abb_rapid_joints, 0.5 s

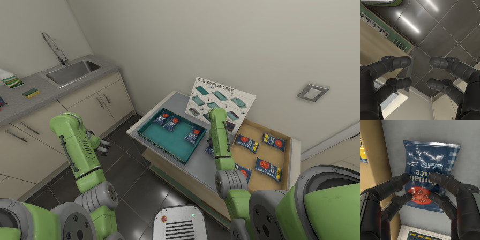R joints 5 -11 61 57 101 154 55, 462 -281 54, -17 -20 -97, 61 75 -26, 28, tips 18 -22 147, 18 22 146, -18 22 147, -18 -21 146. L joints 29 -16 76 58 105 165 -14, 435 394 135, 0 0 -100, 0 100 0, 24, tips 19 20 131, 18 -20 131, -18 -20 131, -18 19 130. Torso joints 751. Base. Camera 110 -6 744, 65 -6 -76, -9 -100 0
T_ROB_R: MoveAbsJ [4.6,-11.0,61.3,56.7,101.4,153.7,54.7], vmax, fine, tool0;
T_ROB_R: g_MoveTo 27.6;
T_ROB_R: Set_thumb [18.1,-22.0,146.6];
T_ROB_R: Set_index [18.4,21.6,146.3];
T_ROB_R: Set_middle [-18.4,21.7,146.6];
T_ROB_R: Set_ring [-18.4,-21.1,146.3];
T_ROB_L: MoveAbsJ [29.0,-15.8,76.0,58.1,104.7,165.0,-14.2], vmax, fine, tool0;
T_ROB_L: g_MoveTo 23.8;
T_ROB_L: Set_thumb [18.6,19.9,130.7];
T_ROB_L: Set_index [18.4,-19.8,130.6];
T_ROB_L: Set_middle [-18.4,-19.9,130.7];
T_ROB_L: Set_ring [-18.4,19.3,130.1];
Set_torso [751.4];
Set_base [0.0,0.0,0.0];

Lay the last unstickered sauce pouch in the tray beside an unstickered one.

T_ROB_R: MoveAbsJ [2.6,-9.3,62.1,50.8,98.5,152.9,56.6], vmax, fine, tool0;
T_ROB_R: g_MoveTo 28.4;
T_ROB_R: Set_thumb [18.1,-22.2,146.7];
T_ROB_R: Set_index [18.4,21.8,146.4];
T_ROB_R: Set_middle [-18.4,22.6,146.6];
T_ROB_R: Set_ring [-18.4,-22.1,146.3];
T_ROB_L: MoveAbsJ [29.1,-15.5,74.6,59.3,104.7,165.1,-14.3], vmax, fine, tool0;
T_ROB_L: g_MoveTo 23.9;
T_ROB_L: Set_index [18.4,-20.1,130.8];
T_ROB_L: Set_middle [-18.4,-19.8,130.7];
T_ROB_L: Set_ring [-18.4,19.5,130.8];
Set_torso [755.0];
Set_base [-0.1,0.0,0.0];
